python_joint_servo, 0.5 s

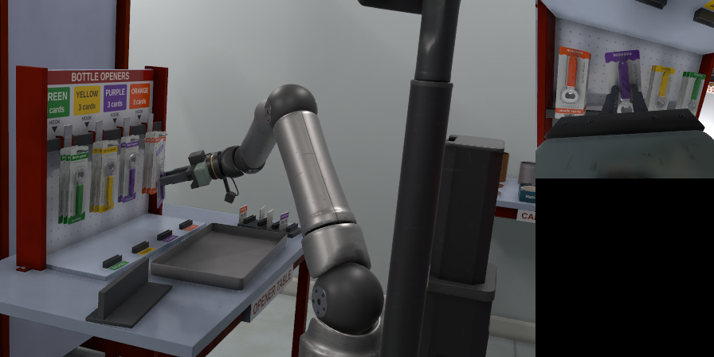R joints 44 38 -11 84 92 61 51, 610 -431 944, 93 15 -33, -23 95 -23, 22. Torso joints 341. Base. Camera -153 1003 1279, 32 -93 -19, -94 -34 7
arm.servo_j([0.776, 0.658, -0.200, 1.460, 1.605, 1.059, 0.889])
arm.gripper.move(0.022)
torso.move(0.341)
base.move(0.000, 0.000, 0.000)

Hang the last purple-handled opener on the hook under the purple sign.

arm.servo_j([0.700, 0.629, -0.173, 1.497, 1.729, 0.844, 1.121])
arm.gripper.move(0.000)
